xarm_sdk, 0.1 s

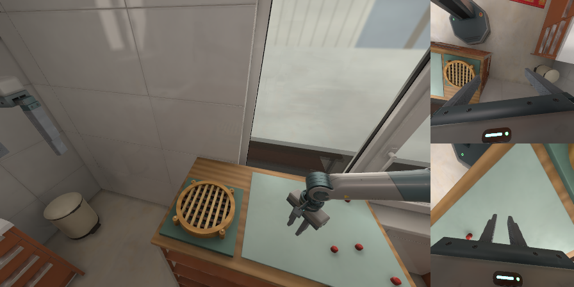R 435 -351 85, 0 0 -100, 92 38 0, 31. L 474 425 499, 0 0 -100, 0 100 0, 128. Base. Camera 142 -6 741, 80 -6 -59, -7 -100 0
right.set_servo_cartesian([434.6, -350.7, 85.2, -179.9, 0.0, 112.5])
right.set_gripper_position(206)
left.set_servo_cartesian([474.5, 425.0, 499.5, -180.0, -0.1, -180.0])
left.set_gripper_position(850)
base.move(0.0, 0.0, 0.0)

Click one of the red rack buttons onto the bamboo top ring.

right.set_servo_cartesian([405.4, -420.8, 82.5, -179.9, 0.0, 105.0])
left.set_servo_cartesian([474.4, 424.9, 499.6, -180.0, -0.1, -180.0])
base.move(-0.2, -0.1, 0.0)
